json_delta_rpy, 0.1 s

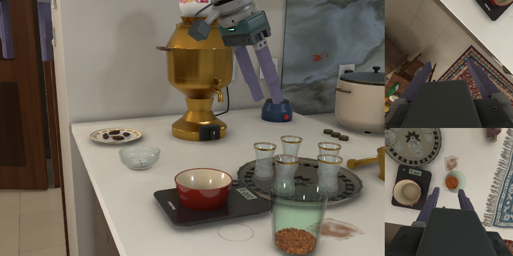R 367 -407 275, 25 -31 -92, -59 -80 11, 42. L 241 -1 339, 0 0 -100, 0 -100 0, 80. Camera -350 -593 419, 88 40 -27, 41 -91 1

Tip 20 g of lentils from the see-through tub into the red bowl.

{"right": {"position": {"x": 9.4, "y": -6.6, "z": -1.4}, "rotation": {"roll": -0.9, "pitch": -1.2, "yaw": -1.7}}}
